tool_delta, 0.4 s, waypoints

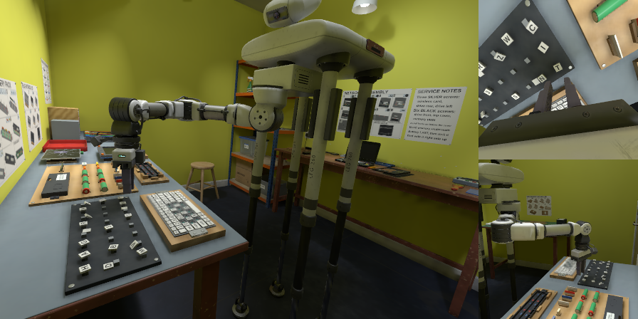R -308 239 610, 1 100 1, -23 0 97, 24. Base. Camera 284, 2 21 98, 100 -8 0

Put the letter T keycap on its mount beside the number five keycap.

R524505521501501470500 B500500500
